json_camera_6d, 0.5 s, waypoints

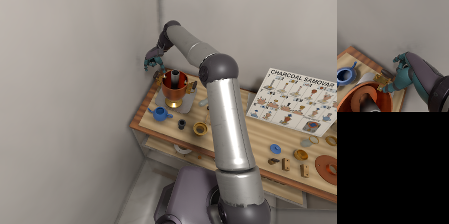R -71 -227 835, 11 58 81, -95 -18 26, 60, tips 15 -3 125, 18 98 126, 5 44 88, -10 41 66, -21 39 60. Base. Camera 857, 0 -51 -86
{"arm": {"position": [-0.071, -0.227, 0.835], "rotation": [-0.294, 0.795, -0.531, -0.950, -0.181, 0.256], "gripper": 0.060, "thumb": [0.015, -0.003, 0.125], "index": [0.018, 0.098, 0.126], "middle": [0.005, 0.044, 0.088], "ring": [-0.010, 0.041, 0.066], "little": [-0.021, 0.039, 0.060]}, "base": [0.000, 0.000, 0.000]}

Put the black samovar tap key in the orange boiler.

{"arm": {"position": [-0.071, -0.227, 0.830], "rotation": [-0.290, 0.795, -0.533, -0.950, -0.174, 0.257], "gripper": 0.072, "thumb": [0.015, -0.012, 0.123], "index": [0.015, 0.103, 0.124], "middle": [0.006, 0.044, 0.075], "ring": [-0.010, 0.041, 0.065], "little": [-0.021, 0.039, 0.059]}, "base": [0.000, 0.000, 0.000]}
